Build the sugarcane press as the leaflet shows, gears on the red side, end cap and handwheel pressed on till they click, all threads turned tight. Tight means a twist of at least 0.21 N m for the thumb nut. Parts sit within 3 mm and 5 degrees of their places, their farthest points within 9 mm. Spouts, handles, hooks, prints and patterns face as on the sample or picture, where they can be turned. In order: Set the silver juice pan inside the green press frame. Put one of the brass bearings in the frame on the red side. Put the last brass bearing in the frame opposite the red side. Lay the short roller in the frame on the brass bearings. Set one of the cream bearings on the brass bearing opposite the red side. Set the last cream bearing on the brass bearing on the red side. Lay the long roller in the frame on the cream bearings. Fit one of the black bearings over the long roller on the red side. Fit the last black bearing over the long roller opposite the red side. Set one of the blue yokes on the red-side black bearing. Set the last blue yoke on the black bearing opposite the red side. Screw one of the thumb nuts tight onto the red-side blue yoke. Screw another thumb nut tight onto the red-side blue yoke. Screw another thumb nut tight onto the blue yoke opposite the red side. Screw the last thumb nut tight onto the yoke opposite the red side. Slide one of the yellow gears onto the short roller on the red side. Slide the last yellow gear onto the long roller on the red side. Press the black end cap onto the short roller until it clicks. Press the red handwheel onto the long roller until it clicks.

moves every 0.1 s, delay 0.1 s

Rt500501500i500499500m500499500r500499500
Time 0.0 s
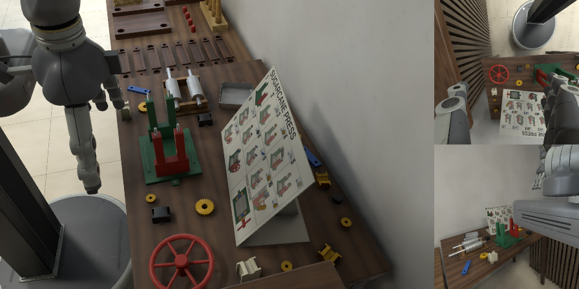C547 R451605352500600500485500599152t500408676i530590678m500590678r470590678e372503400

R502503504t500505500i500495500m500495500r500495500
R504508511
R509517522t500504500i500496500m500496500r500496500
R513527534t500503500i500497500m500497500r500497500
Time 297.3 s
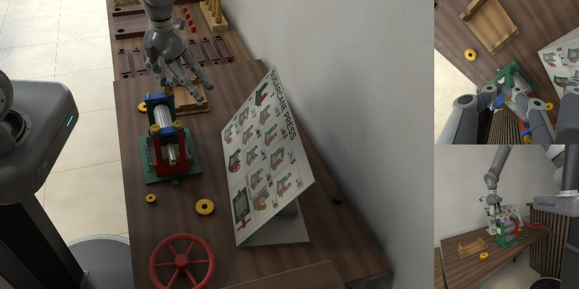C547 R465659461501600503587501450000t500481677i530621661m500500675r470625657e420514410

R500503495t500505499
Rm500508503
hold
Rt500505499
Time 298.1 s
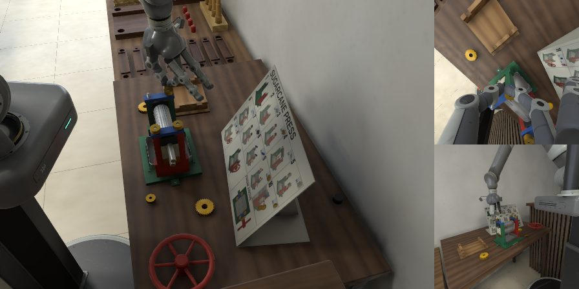C547 R465658461501600503587500451000t500484676i530619662m500504675r470623658e420514411

Rt500497499i500503497m500510503r500500501
Rt500489500i500505496m500520504r500503497
Rt500485500i500505496m500526504r500505496
Ri500505496m500527504r500504496
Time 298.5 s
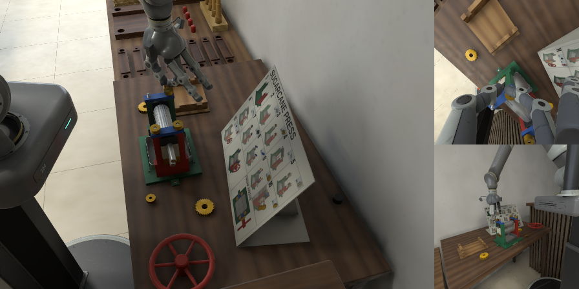C547 R465658461501600503587500451005t500479676i530618663m500507674r470620661e420514411

Ri500505496m500527505r500505496
R502502493t500497500i500503497m500526505r500504496
Rm500527506
Rt500501500m500528506r500501499
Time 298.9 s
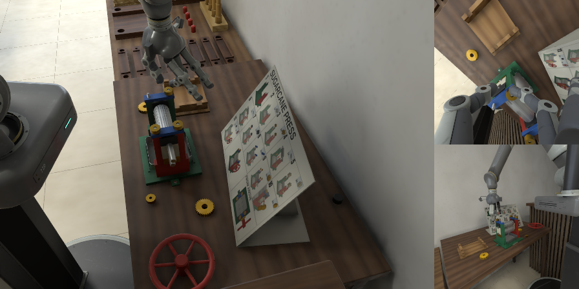C547 R464658461501600503587501451023t500469676i530624658m500515674r470624658e420514411

Rm500530506
Rm500511502
R499500500m500492499
Rt500501500m500486499
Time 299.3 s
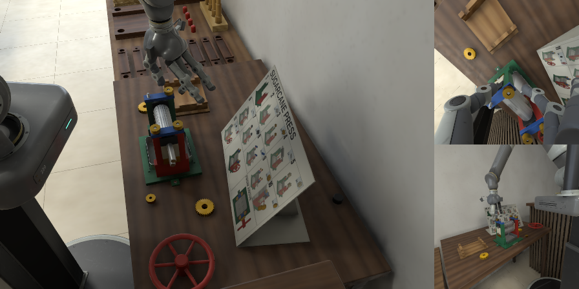C547 R465659459501600502587501451049t500470676i530625657m500542680r470625657e420514411

Rm500488499
hold
hold
hold
hold
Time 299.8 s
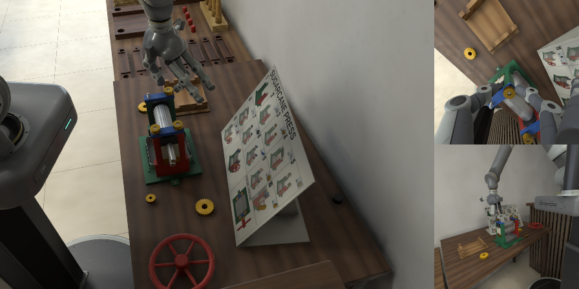C547 R465659459501600502587500451034t500470676i530625657m500528679r470624657e420514411

R501499499
R501496499
R500492500
R499491500
R500491500
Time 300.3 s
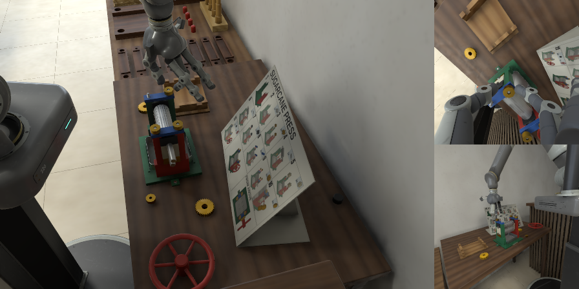C547 R465657459501600502587500451034t500470676i530625657m500528679r470624657e420514410

hold
hold
R500500499
hold
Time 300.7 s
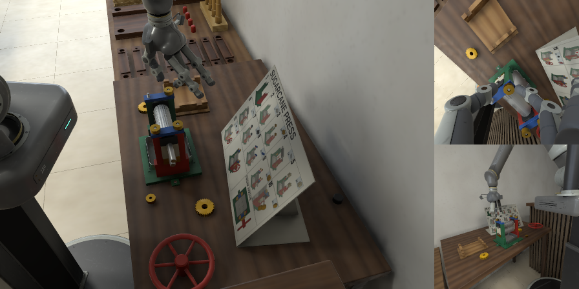C547 R465655459501600502587500451034t500470676i530625657m500528679r470624657e419513409

R500500498
R499502493499500501500
R498505487498500501500
R498508490
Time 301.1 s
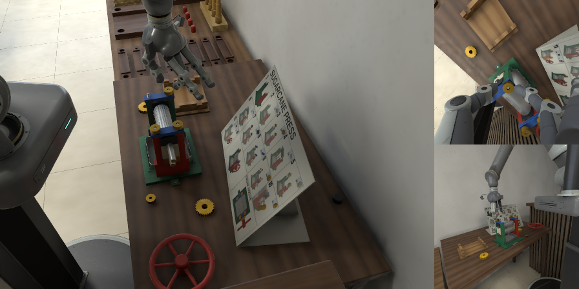C547 R465655458500600502587501451034t500470676i530625657m500528679r470624657e419513409

R499510496
R500507500
hold
hold
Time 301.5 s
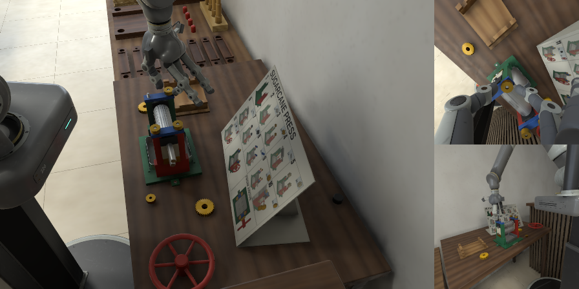C547 R464659455500600500587500451034t500470676i530625657m500528679r470624657e420514410

hold
R500503500t500505500m500494500
R500505500
R500504500t500505500m500494500
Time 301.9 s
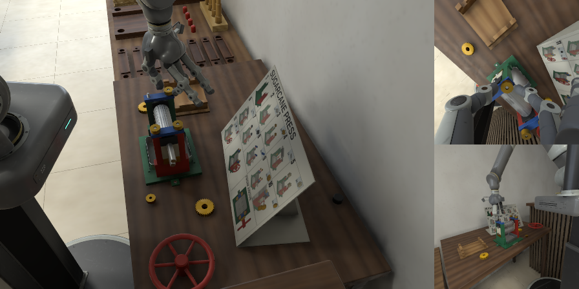C547 R464659455500600500587500451030t500472676i530625657m500525679r470624657e420514410

Rt500505500m500498499
R500499500t500505500
Rt500501500m500497499
Rt500510496i500497503m500481493r500497503
Rt500520491i500493506m500465484r500493506
